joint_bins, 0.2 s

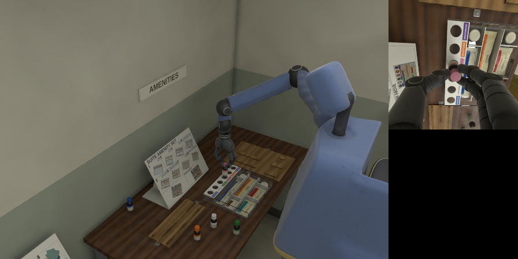R joints 96 57 -114 108 -73 -1 -40, 670 -402 136, -5 0 -100, -100 0 5, 12, tips 0 -17 177, 15 18 178, -15 18 178. Torso joints 872. Base. Camera -95 1083 1365, 47 -72 -52, -84 -55 0

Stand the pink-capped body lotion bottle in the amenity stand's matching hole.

127 128 128 129 129 127 129 0 128 128 128 128 128 128 128 128 128 128 128 128 128
